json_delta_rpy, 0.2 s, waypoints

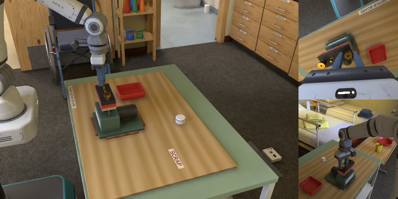R 461 -141 187, 0 0 -100, 27 96 0, 34. Base. Camera 367 -1162 746, 23 81 -54, 96 -27 0

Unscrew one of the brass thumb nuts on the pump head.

{"arm": {"position": {"x": 0.3, "y": 0.1, "z": 0.0}, "rotation": {"roll": -0.4, "pitch": 0.4, "yaw": -26.5}}}
